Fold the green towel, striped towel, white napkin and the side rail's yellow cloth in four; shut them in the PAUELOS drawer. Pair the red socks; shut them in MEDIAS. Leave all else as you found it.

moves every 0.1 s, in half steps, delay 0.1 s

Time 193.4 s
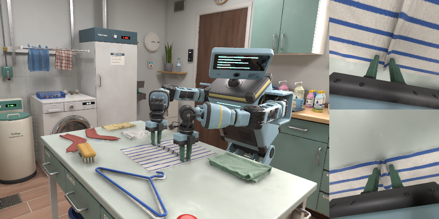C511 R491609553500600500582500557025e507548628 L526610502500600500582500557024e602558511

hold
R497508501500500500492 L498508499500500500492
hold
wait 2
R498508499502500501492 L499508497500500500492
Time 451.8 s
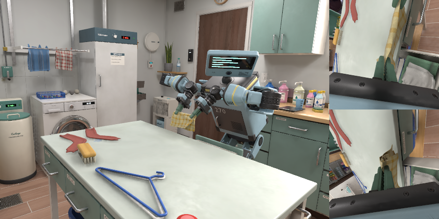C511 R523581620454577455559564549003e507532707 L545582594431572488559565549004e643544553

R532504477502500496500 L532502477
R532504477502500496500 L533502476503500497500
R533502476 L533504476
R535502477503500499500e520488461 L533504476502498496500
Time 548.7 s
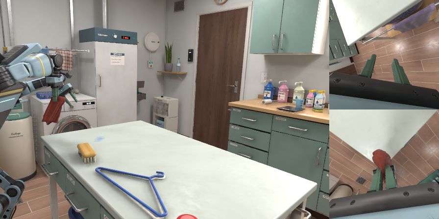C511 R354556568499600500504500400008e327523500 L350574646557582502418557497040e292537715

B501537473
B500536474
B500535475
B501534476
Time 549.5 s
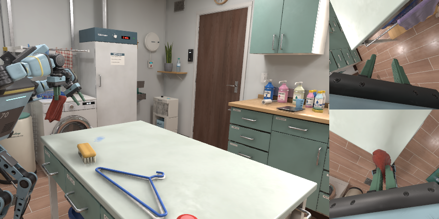C511 R350556581499600500488500401008e312523519 L359574658557582493418557510040e314537736

B500527480
B501526481
B501525483
B500523484
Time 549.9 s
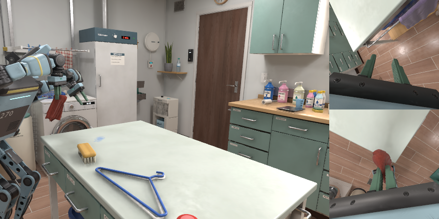C511 R350556585499600500482500402008e308523525 L363574662556582490419557515040e323537743

B500521485
B500519486
B500517487
B500516488
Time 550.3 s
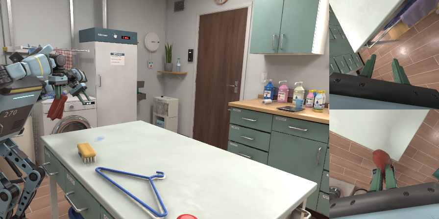C511 R350556588499600500478500402008e305523531 L366574664556582487420557518040e329537747

B500514490
B500513491
B500511492
B500509494
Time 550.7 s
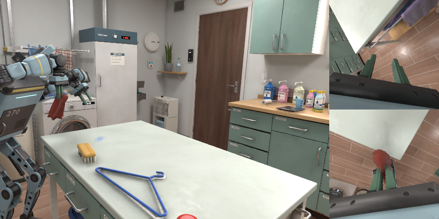C511 R349556591499600500476500403008e304523533 L368574666555582486420557520040e332537750

B500506495
B500504497
B500502498
hold
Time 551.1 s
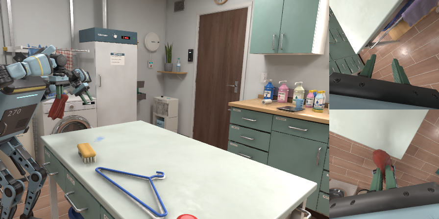C511 R349556591499600500474500403008e303523535 L369574667555582485421557521040e335537751

B500502499
B500503498
B500504497
B501506496
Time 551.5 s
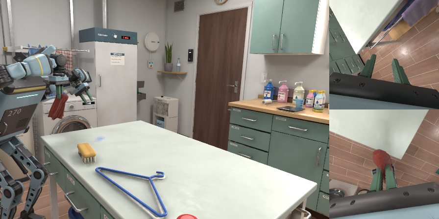C511 R349556592499600500474500403008e302523536 L369574667555582485421557521040e336537751

B501508495
B501510494
B501511493
B501512491
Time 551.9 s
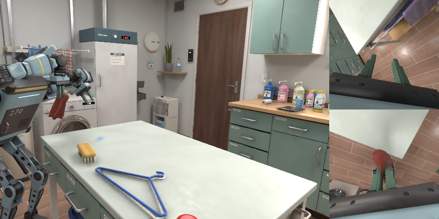C511 R350556593499600500472500404008e302523538 L371574668555582484421557523040e338537753

B501514490
B502516489
B502517488
B502518487
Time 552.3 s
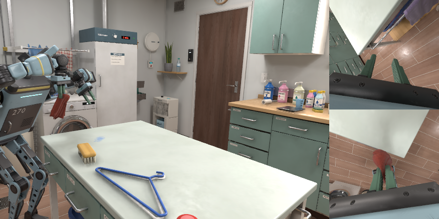C511 R351556596499600500469500405008e301523543 L374574670554582482422557525040e345537756

B502520486
B502522486
B502523485
B502524483
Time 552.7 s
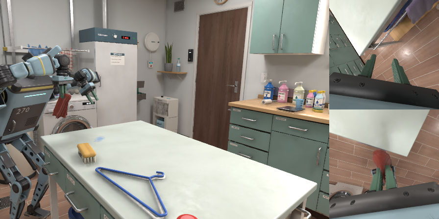C511 R351556599499600500465500406008e300523547 L378574672554582480423557528040e351537759

B503525482
B503527481
B503529481
B503530480
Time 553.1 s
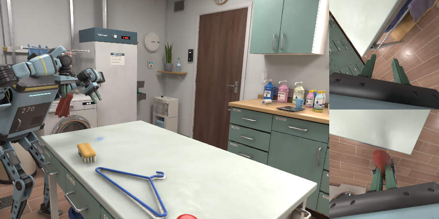C511 R353556604499600500460500408008e298523556 L384574676552582477425557533040e364537764

B503530479
B503531479
B504533478
B504533477
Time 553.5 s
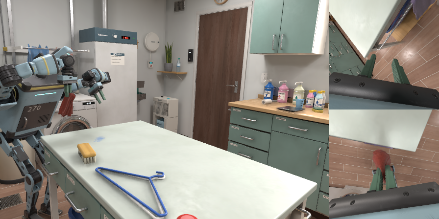C511 R355556609499600500455500411008e298523563 L390574678551582474427557537040e373537768

B504534476
B504535476
B504537475
B504537475
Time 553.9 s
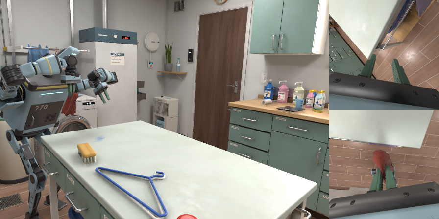C511 R358556615499600500447500415008e298523575 L399574682548582470430557543040e391537772

B504537474
B504538473
B504539473
B504539474
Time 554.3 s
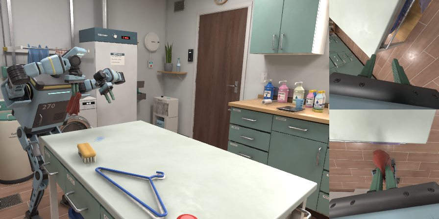C511 R362556621499600500441500419008e298523586 L408574684546582466434557549040e407537775

B505540473
B505540473
B505541472
B504541472
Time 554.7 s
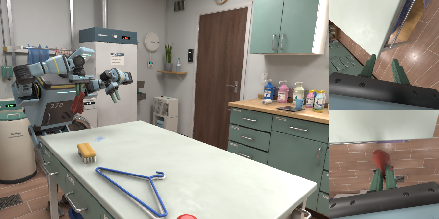C511 R366556627499600501434500425008e300523598 L417574686543582462438557554040e424537777

B504541472
B505541471
B505541471
B505541472
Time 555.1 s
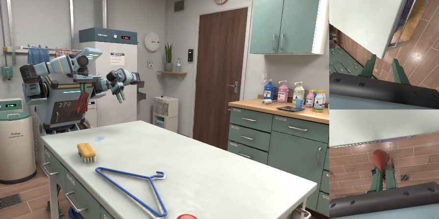C511 R371556633499600501428500431008e302523609 L427574687539582459443557559040e442537777

B504541472
B504541472
B505541472
B505540473
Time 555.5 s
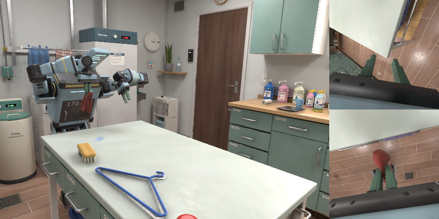C511 R377556638500600501422500437008e306523620 L437574688536582456448557564040e459537776

B504540473
B504540473
B505539472
B505538473
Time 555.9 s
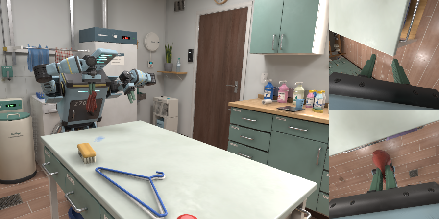C511 R382556643500600500417500443008e310523631 L446574687532582453454557568040e476537773

B504538474
B504538475
B504537475
B504536475
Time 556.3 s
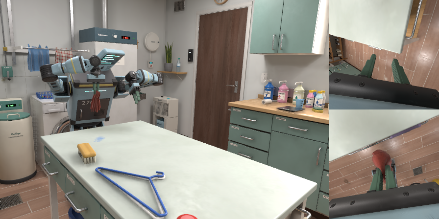C511 R387556646500600501414500449008e314523638 L454574686529582451458557571040e487537770

B504535476
B504534476
B503533477
B503532478
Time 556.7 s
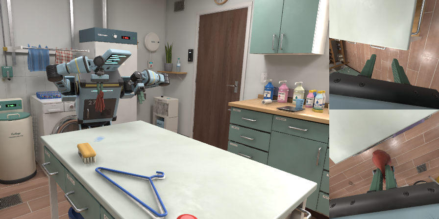C511 R393556649500600501410500456008e319523647 L462574684525582449464557574040e502537766

B503531479
B503530479
B503529480
B503527482
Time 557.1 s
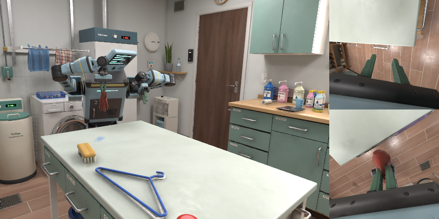C511 R398556652500600501407500462008e325523656 L470574682521582447469557576040e517537760

B503526482
R498500499 B503525483
B503524484
B502523485
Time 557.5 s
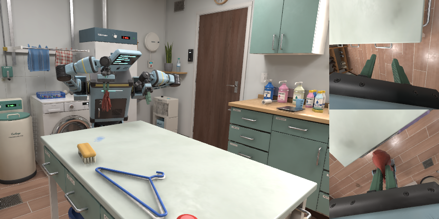C511 R403556654500600501406500467008e330523661 L476574680519582446473557578040e527537755

B502521485
B502519486
B502518488
B501517489
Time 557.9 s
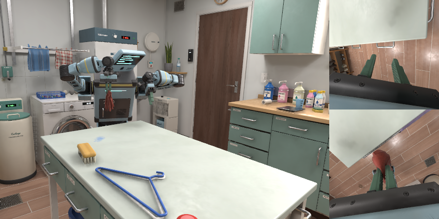C511 R406556655500600501404500471008e334523666 L480574678516582445476557579040e534537751

B501515490
B501513491
B501512492
B501510493
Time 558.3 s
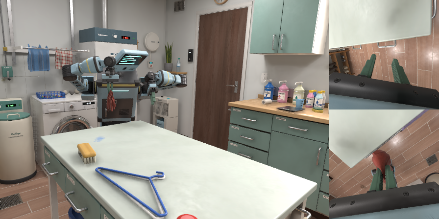C511 R408556656500600501403500474008e336523669 L483574677515582445479557579040e539537749

B501508494
B501507495
B501506496
B500504497
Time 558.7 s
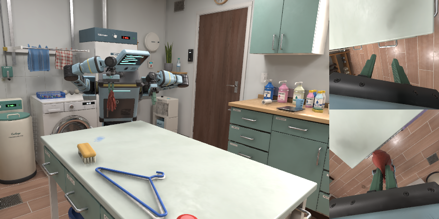C511 R409556657500600501403500475008e338523670 L485574676514582445480557580040e542537747

hold
hold
B500502499
B500504497
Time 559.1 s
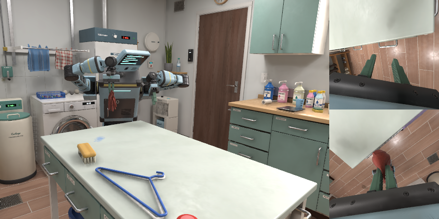C511 R409556657500600501403500476008e338523670 L485574676514582445480557580040e542537747

B500506496
B500507495
B500509493
B500511492
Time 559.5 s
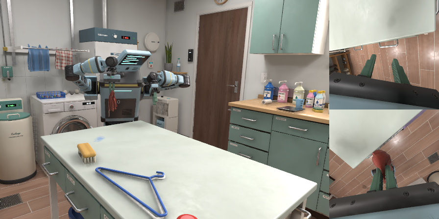C511 R410556657500600501403500477008e339523672 L486574675513582444481557580040e545537745

B500513490
B500515489
B500516488
B499518487
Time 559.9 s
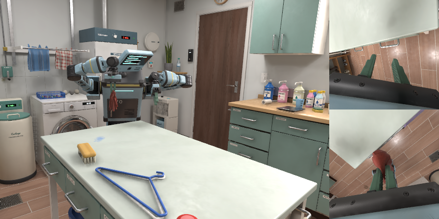C511 R412556658500600501402500480008e341523675 L489574674511582444484557580040e548537743

B499520485
B500522483
B500523482
B500525482
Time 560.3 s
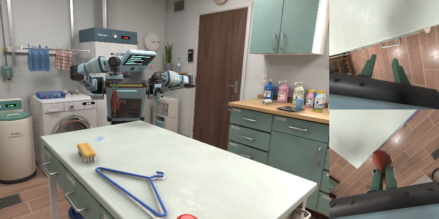C511 R416556661500600501401500485008e346523681 L493574672508582444488557581040e557537737

B500526481
B499528479
B499529478
B500530477
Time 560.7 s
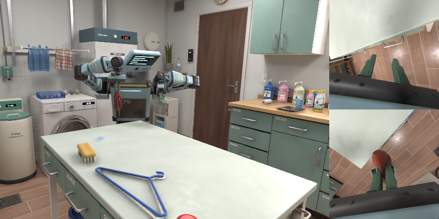C511 R420556663500600501400500491008e351523688 L497574670505582443493557582040e565537731

B500532476
B500533476
B500534475
B500535474
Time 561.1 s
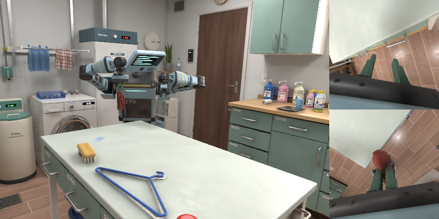C511 R425556665500600501400500499008e359523695 L503574667501582443499557582040e575537722

B499536473
B499537472
B500538471
B500538471
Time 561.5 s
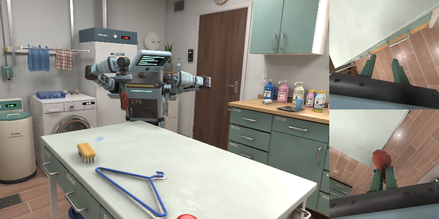C511 R431556668500600501400500507008e367523703 L508574662496582443506557582040e585537711

B500539471
B500540471
B500540470
B500540469
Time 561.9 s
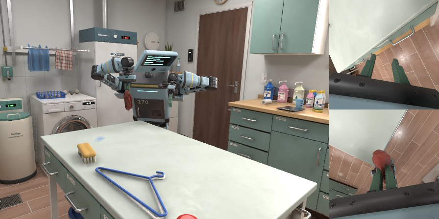C511 R437556669500600501401500516008e377523710 L514574657491582444513557581040e595537699

B500541469
B500541470
B500541469
B500541469
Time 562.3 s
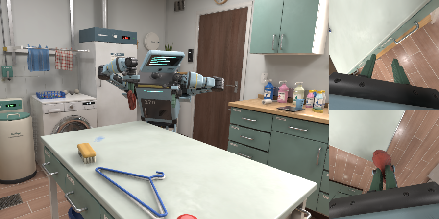C511 R444556670500600501403500525008e388523717 L520574651485582445521557579040e604537686

B500541469
B500540470
B500540470
B499540470
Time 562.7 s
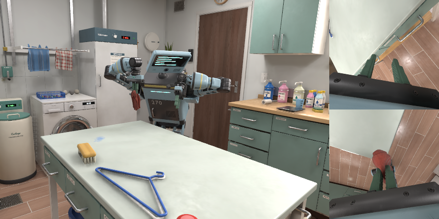C511 R451556671500600501406500534008e399523722 L524574645480582446528557577040e611537671

B499540470
B500540471
B500539471
B500538471
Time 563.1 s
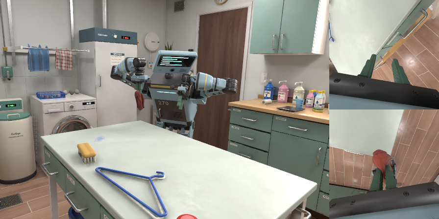C511 R458556671500600501409500542008e411523727 L529574638476582448535557574040e618537657

B500537472
B500536473
B500535474
B500534474
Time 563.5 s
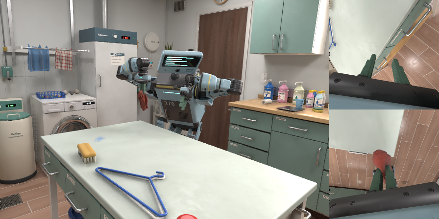C511 R463556671500600501413500549008e419523729 L531574633472582450540557572040e621537646

B499534475
B499532476
B500531477
B500530478
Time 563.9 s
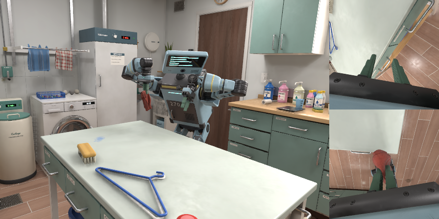C511 R469556670500600501417500555008e429523732 L534574627468582452545557568040e624537634

B500528479
B500527480
B499525481
B499524482
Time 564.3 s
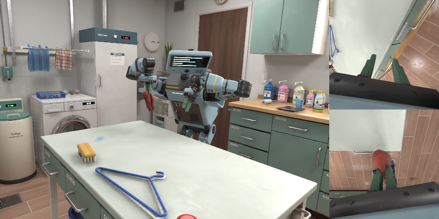C511 R474556668500600501421500561008e440523733 L536574621465582455550557565040e627537620

B500522483
B500520484
B500519486
B500517487
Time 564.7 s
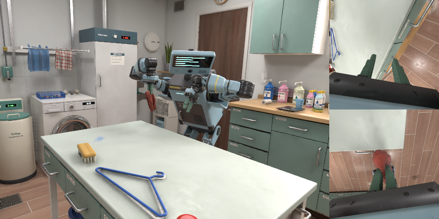C511 R477556667500600501424500565008e447523733 L537574617463582457553557563040e628537612

B499515489
B499513490
B500512491
B500510493
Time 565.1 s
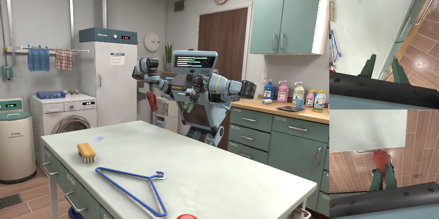C511 R479556667500600501426500567008e450523734 L537574615462582458555557561040e628537608

B500508494
B500506495
B500504497
B500503499
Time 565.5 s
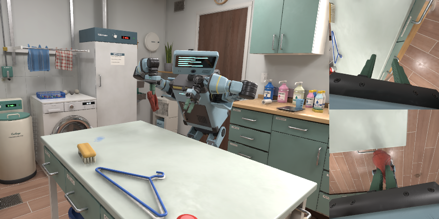C511 R480556666500600501427500568008e453523734 L538574613461582458556557560040e628537604

hold
B499502499
B499503499
B499505499
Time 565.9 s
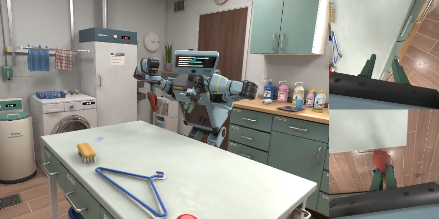C511 R481556666501600501427500568008e454523733 L538574613461582458556557560040e629537603

B499508500
B499510499
B498512499
B498513498
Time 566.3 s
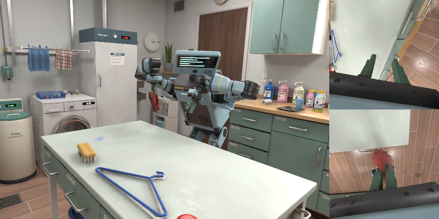C511 R484556664501600501427500568008e457523731 L541574611461582459556557560040e632537601

B498515498
B498517498
B497519498
B496521498
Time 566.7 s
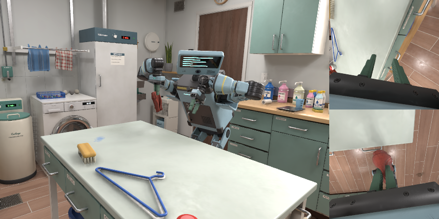C511 R490556660501600501427500569008e463523728 L546574607461582459557557560040e637537596

B496523498
B497524497
B497525497
B496527497
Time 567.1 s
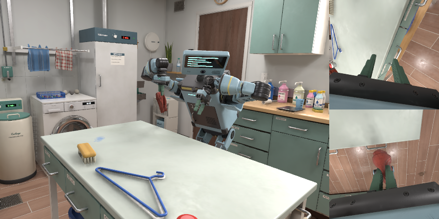C511 R498556655501600501428500569008e472523723 L554574601460582459557557559040e644537590

B495529497
B495530497
B495532497
B495533496
